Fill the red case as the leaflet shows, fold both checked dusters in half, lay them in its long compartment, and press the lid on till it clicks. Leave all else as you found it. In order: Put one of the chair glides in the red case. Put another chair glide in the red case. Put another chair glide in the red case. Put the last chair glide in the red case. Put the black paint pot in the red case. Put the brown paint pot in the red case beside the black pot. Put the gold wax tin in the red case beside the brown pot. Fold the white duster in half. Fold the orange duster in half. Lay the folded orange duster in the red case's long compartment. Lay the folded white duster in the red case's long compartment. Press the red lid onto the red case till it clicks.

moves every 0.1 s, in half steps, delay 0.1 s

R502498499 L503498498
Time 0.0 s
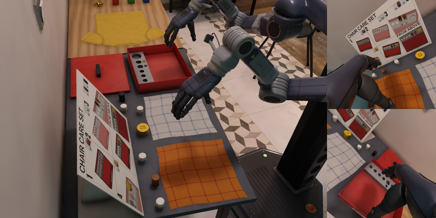C543 R524664531500600500409500459096t515488623i521606624m504606625r487607622l472604602e592665578 L525656422500600500591500541096t515512623i521394624m504394625r487393622l472396602e599660451

R502494499 L503494498
R503484498e500486500 L502486499e500486500
R503472498e502474499 L503472501e500472500
R504460500e500462500 L504460500e500462500
R504450500e496456500 L504452500e497454499
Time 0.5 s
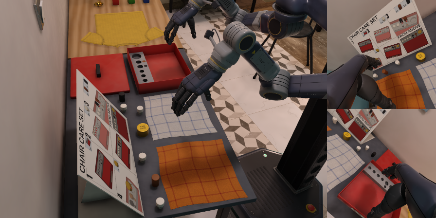C543 R524658531500600500409500459096t515488623i521606624m504606625r487607622l472604602e591659578 L526650422500600500591500541096t515512623i521394624m504394625r487393622l472396602e599654451

R502446499e493454500 L502448499e496452498
R502454499e497458499 L502454499e499456498
R502460499e502460499 L503460498e500460500
R504458500e500458500 L503458498e500458500
R504456500e500460500 L502456499e500458500
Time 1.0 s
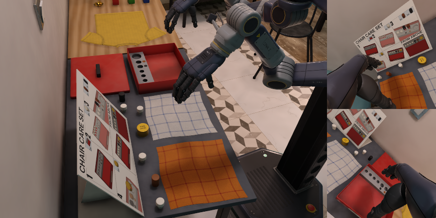C543 R524646531500600500409500459096t515488623i521606624m504606625r487607622l472604602e591647578 L525637422500600500591500541096t515512623i521394624m504394625r487393622l472396602e599641451

R503458498e500460500 L503458501e500460500
R502460499e499462498 L504460500e500462500
R502460499e499462498 L503460498e500462500
R503458498e500460500 L503458498e500460500
R503460498e500460500 L503460498e500460500
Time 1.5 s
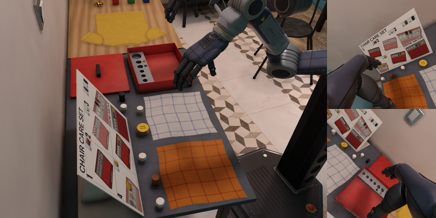C543 R524634531500600500409500459096t515488623i521606624m504606625r487607622l472604602e591636578 L525626422500600500591500541096t515512623i521394624m504394625r487393622l472396602e599630451

R504462500e502464499 L503464498e500462500
R504468500e503470498 L503470501e503468501
R502480499e503480498 L503482501e503480501
R502494499
hold
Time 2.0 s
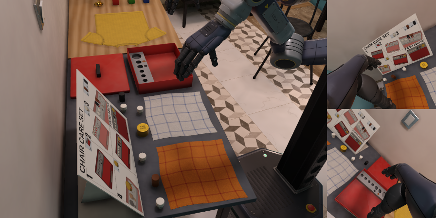C543 R524628531500600500409500459096t515488623i521606624m504606625r487607622l472604602e592629578 L525620422500600500591500541096t515512623i521394624m504394625r487393622l472396602e599624451

hold
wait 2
R503496498
R501496494499498503500
R497494488497496507500e490516487
R492492479495494510500e482530476
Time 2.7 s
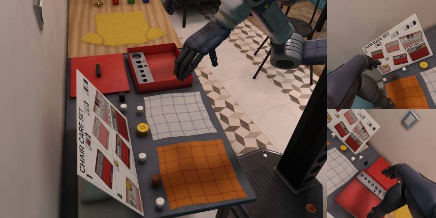C543 R523628531499600500409499458096t515488623i521606624m504606625r487607622l472604602e591631576 L525620422500600500591500541096t515512623i521394624m504394625r487393622l472396602e599624451

R488490472492490514500e480540468
R487488468490488518500e478548457
R488490465488490519500e478556446
R486496466489490521500e480562434
R487502468487492520500e487568426
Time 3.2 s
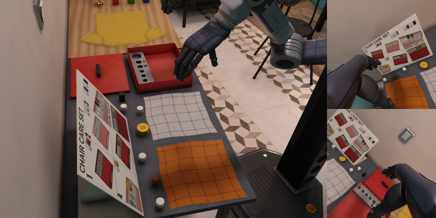C543 R518626522484598490415481451096t515488623i521606624m504606625r487607622l472604602e585645563 L525620422500600500591500541096t515512623i521394624m504394625r487393622l472396602e599624451

R490512473486496518500e496570418
R493524478488498515500e504568412
R498538485490502511500e516564408
R504552491493504507500e529560407
R511566495494506501500e541554411
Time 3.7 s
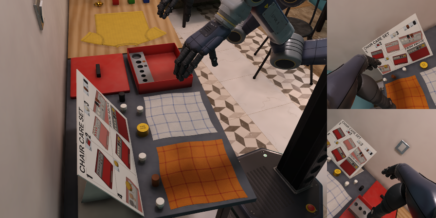C543 R515633516470593478420464453096t515488623i521606624m504606625r487607622l472604602e588663539 L525620422500600500591500541096t515512623i521394624m504394625r487393622l472396602e599624451

R520578502498508497500e551546419
R529586508504510491500e556538427
R537590510509508487500e560530437
R543590513510506486500e563522449
R548584517511506484500e562516459
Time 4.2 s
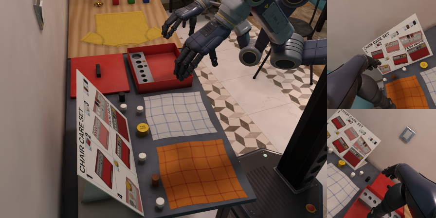C543 R522656518475595482414470458096t515488623i521606624m504606625r487607622l472604602e604673519 L525620422500600500591500541096t515512623i521394624m504394625r487393622l472396602e599624451

R549574519513506483500e555510471
R547564518514504484500e548506479
R541550517513502487500e540504485
R535536514511500491500e527502490
R522520510506500494500
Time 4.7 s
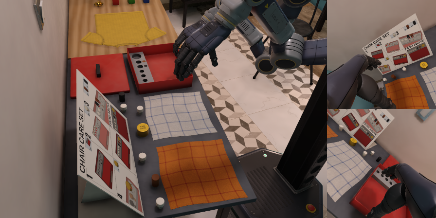C543 R534675523488599494410487459096t515488623i521606624m504606625r487607622l472604602e617675513 L525620422500600500591500541096t515512623i521394624m504394625r487393622l472396602e599624451

R511508503
hold
hold
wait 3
R504496500
hold
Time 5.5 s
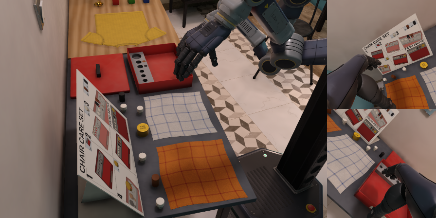C543 R536677524490599495409489459096t515488623i521606624m504606625r487607622l472604602e618675513 L525620422500600500591500541096t515512623i521394624m504394625r487393622l472396602e599624451

hold
hold
L504500495
L503506486
L505514471
L508524453500498500500e496526467
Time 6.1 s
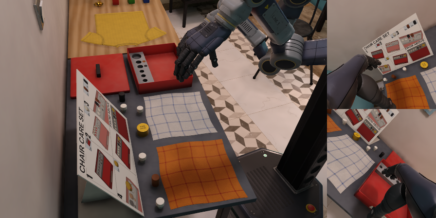C543 R537677524490599495409489459096t515488623i521606624m504606625r487607622l472604602e618675513 L525621420500600500591500540096t515512623i521394624m504394625r487393622l472396602e599625450

L513536433e496538453
L518546416499498498500e498542444
L526552401499496498500e505550436
L535558391e511556427
L549564382497498499500e522562422
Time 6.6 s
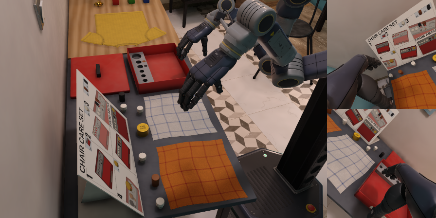C543 R537677524490599495409489459096t515488623i521606624m504606625r487607622l472604602e618675513 L529633398501600499590499543096t515512623i521394624m504394625r487393622l472396602e600638433

L562568376497496499500e532566419
L576570377e545566418
L591570382498498501500e558566423
L604568390e571564432
L613566406498500501500e579560441
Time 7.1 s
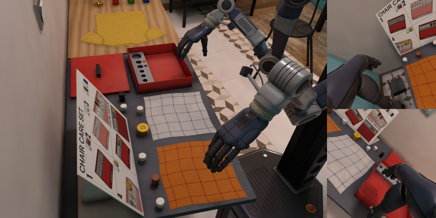C543 R537676524490599495409489459096t515488623i521606624m504606625r487607622l472604602e618675513 L549652364501600497589500545096t515512623i521394624m504394625r487393622l472396602e614656412

L620562420e587556455
L623556437498502501500e591550469
L625550455499502503500e592544485
L620544472499502503500e590538500
L610538488499502503500e583530512
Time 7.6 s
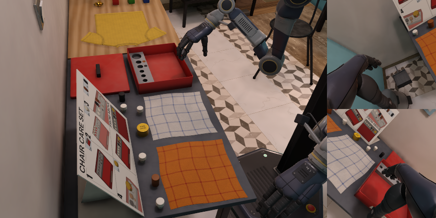C543 R537676524490599495409489459096t515488623i521606624m504606625r487607622l472604602e618675513 L582668346499600496590502544096t515512623i521394624m504394625r487393622l472396602e639670405

L600530499500502504500e575524522
L588524509501502506500e565518528
L575518514500502504500e553512533
L562512520500502504500e542508533
L550508520500502504500e532506532
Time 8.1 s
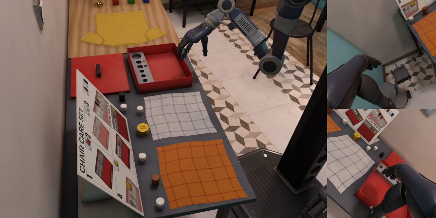C543 R537676524490599495409489459096t515488623i521606624m504606625r487607622l472604602e618675513 L606675347494600496591507542096t515512623i521394624m504394625r487393622l472396602e656674413

L539506518500502504500e524504527
L527502514500500504500
L517502508
L509500504500500500500
hold
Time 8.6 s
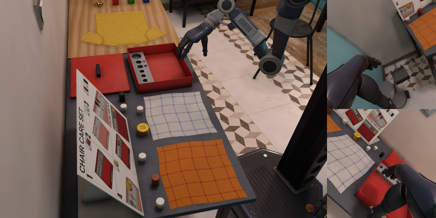C543 R537676524490599495409489459096t515488623i521606624m504606625r487607622l472604602e618675513 L614677351491599496591510541096t515512623i521394624m504394625r487393622l472396602e661675418

hold
L501500502
L501500502
B503498498
B511492492
B521483483
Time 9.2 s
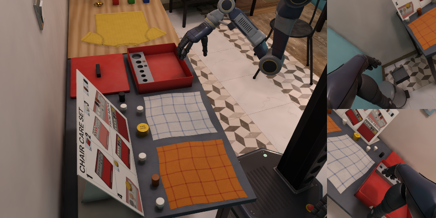C543 R536676525490599496409489460096t515488623i521606624m504606625r487607622l472604602e616675514 L613677351490599496591510540096t515512623i521394624m504394625r487393622l472396602e658675419

B531475475
B539469469
R492504503 B544465465
B546463464
B545464465
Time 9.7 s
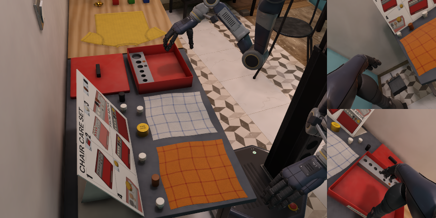C543 R517677545490599497405489470096t515488623i521606624m504606625r487607622l472604602e595675527 L574677364490599497595510530096t515512623i521394624m504394625r487393622l472396602e625675427

R506498501500500500500 B540467468
B533473473
B525480480
B515488488
hold
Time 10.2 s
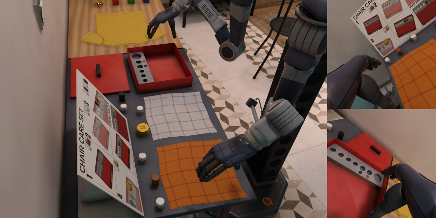C543 R502677567490599497403490480096t515488623i521606624m504606625r487607622l472604602e580675539 L540677381490600497597510520096t515512623i521394624m504394625r487393622l472396602e600675437

hold
hold
hold
hold
hold
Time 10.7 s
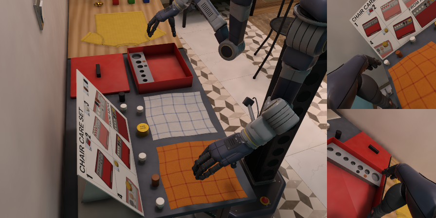C543 R503676566490599498403489480096t515488623i521606624m504606625r487607622l472604602e579675539 L541677380490599498597510520096t515512623i521394624m504394625r487393622l472396602e600675437

hold
hold
hold
hold
E505501
